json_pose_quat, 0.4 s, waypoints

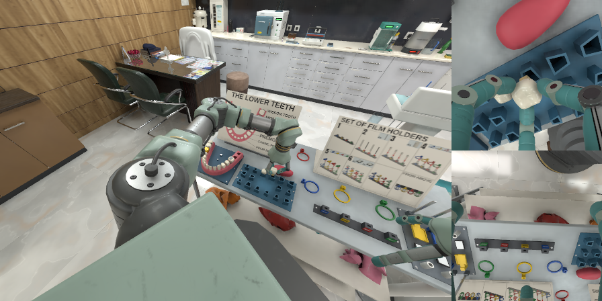R 436 -120 255, 0 0 -100, 0 100 0, 142, tips 0 -82 147, 71 41 147, -71 41 147. L 510 285 63, 0 0 -100, 48 -88 0, 27, tips 0 21 146, 20 -11 146, -18 -10 146. Base. Head 54 46. Camera 74 66 646, 40 57 -72, 81 -58 0
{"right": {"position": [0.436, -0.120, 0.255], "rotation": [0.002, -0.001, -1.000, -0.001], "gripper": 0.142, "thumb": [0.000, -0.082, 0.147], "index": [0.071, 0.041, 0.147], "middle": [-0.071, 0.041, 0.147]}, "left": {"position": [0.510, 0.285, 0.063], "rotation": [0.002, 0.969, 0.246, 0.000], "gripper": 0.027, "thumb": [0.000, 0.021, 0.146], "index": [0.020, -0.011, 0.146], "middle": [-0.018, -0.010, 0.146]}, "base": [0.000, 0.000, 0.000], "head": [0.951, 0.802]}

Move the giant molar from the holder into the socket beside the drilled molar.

{"right": {"position": [0.436, -0.120, 0.256], "rotation": [0.001, -0.001, -1.000, -0.001]}, "left": {"position": [0.476, 0.364, 0.091], "rotation": [-0.001, 0.870, 0.493, -0.002], "gripper": 0.013, "thumb": [0.000, 0.012, 0.142], "index": [0.007, -0.004, 0.140], "middle": [-0.005, -0.003, 0.140]}, "head": [0.935, 0.802]}
